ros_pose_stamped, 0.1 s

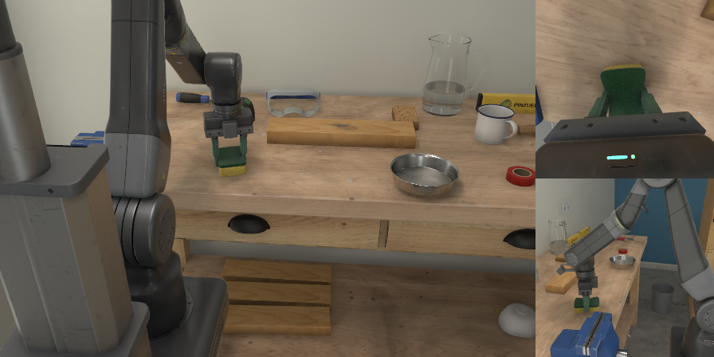R 502 -77 21, -1 0 -100, 31 -95 0, 52. Camera -624 -314 631, 86 11 -50, 12 -99 -2
pose: {position: {x: 0.5021, y: -0.0774, z: 0.0207}, orientation: {x: 0.987, y: 0.158, z: -0.003, w: 0.000}}
gripper: {position: 0.0521}

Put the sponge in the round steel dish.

pose: {position: {x: 0.4940, y: -0.0523, z: 0.0199}, orientation: {x: 0.987, y: 0.159, z: -0.001, w: -0.001}}
gripper: {position: 0.0510}
